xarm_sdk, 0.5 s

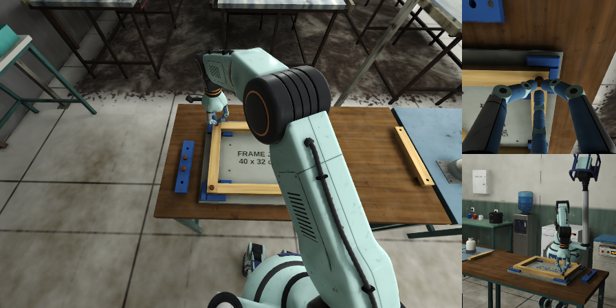R 500 392 81, 0 0 -100, 95 -30 0, 8, tips 0 -12 147, 11 6 147, -10 6 147. Base. Camera 36 224 669, 47 11 -88, 22 -98 0
arm.set_servo_cartesian([499.6, 391.9, 80.6, -179.8, 0.1, 72.5])
arm.set_gripper_position(50)
arm.move_thumb(0.0, -12.2, 146.6)
arm.move_index(10.7, 6.1, 146.5)
arm.move_middle(-10.4, 6.1, 146.7)
base.move(0.0, 0.0, 0.0)

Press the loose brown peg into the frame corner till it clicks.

arm.set_servo_cartesian([499.6, 392.0, 80.5, -179.8, 0.1, 72.5])
arm.set_gripper_position(0)
arm.move_thumb(0.0, -2.6, 144.9)
arm.move_index(1.3, 0.5, 144.3)
arm.move_middle(-1.0, 0.4, 144.5)
base.move(-0.1, 0.1, 0.0)
